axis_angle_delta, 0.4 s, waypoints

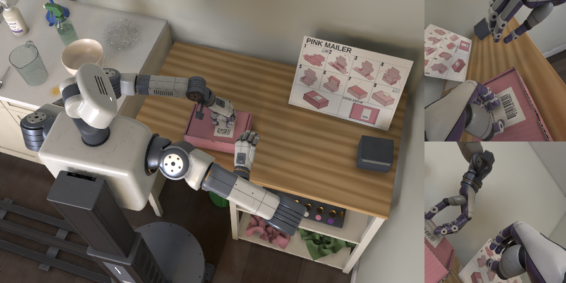R 371 -370 960, 88 -20 -44, 48 24 85, 16, tips 15 31 125, 21 63 126, 5 62 125, -13 63 121, -27 66 109. L 456 -237 899, -2 9 -100, -21 97 10, 27, tips 15 -27 124, 21 -69 126, 4 -68 126, -13 -68 121, -27 -70 109. Base. Camera -503 -559 2399, 49 19 -85, 26 -96 -7

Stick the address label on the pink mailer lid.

right position: 0.1 0.0 0.1; thumb: 0.0 -0.1 0.0; index: 0.0 0.0 0.0; middle: 0.0 0.0 0.0; ring: 0.0 0.0 0.0; little: 0.0 0.0 -0.1
left position: -2.9 -0.1 -1.0; rotation: 0.25 -0.42 0.87 0.5; gripper: 2.6; thumb: 0.0 0.0 0.0; index: 0.0 0.1 -0.1; middle: 0.0 0.1 -0.1; ring: 0.0 0.0 0.0; little: 0.0 0.0 0.0
base: 0.0 0.0 0.0
